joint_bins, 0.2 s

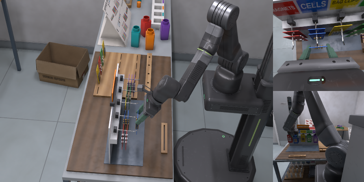R joints -53 41 92 -43 35 85, 512 380 198, 50 2 -87, 2 -100 -1, 54. Torso joints 502. Base. Camera 491 1485 1375, 3 -73 -68, -100 -7 4

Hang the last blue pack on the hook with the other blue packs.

132 133 120 132 128 120 115 128 128 128 128
